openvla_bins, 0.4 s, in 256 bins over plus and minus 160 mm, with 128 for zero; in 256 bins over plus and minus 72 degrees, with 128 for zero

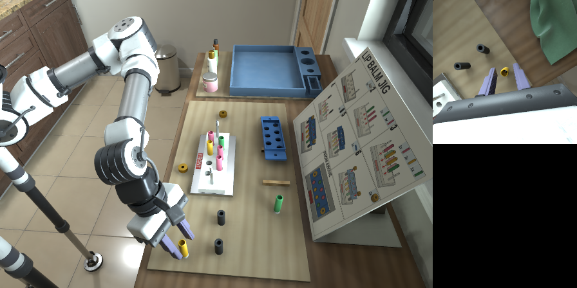R -70 203 574, 38 78 50, -47 63 -62, 36. Camera 612, -3 -71 -70

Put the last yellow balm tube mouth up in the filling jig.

128 131 132 127 128 129 25
